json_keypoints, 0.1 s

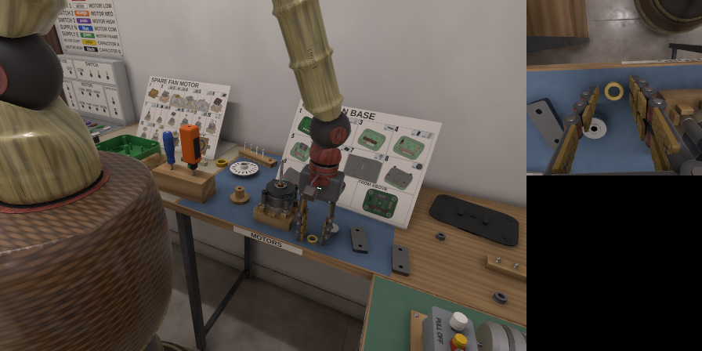R 311 -440 23, 0 1 -100, 11 99 1, 44. Base. Camera -242 -489 484, 83 28 -48, 33 -94 3
{"arm": {"points": [311.0, -440.7, 143.3, 307.4, -472.0, 23.1, 314.1, -408.1, 23.5]}, "base": [0.0, 0.0, 0.000]}

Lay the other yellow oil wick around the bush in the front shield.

{"arm": {"points": [310.8, -440.6, 143.4, 308.3, -462.6, 23.3, 313.1, -417.5, 23.5]}}
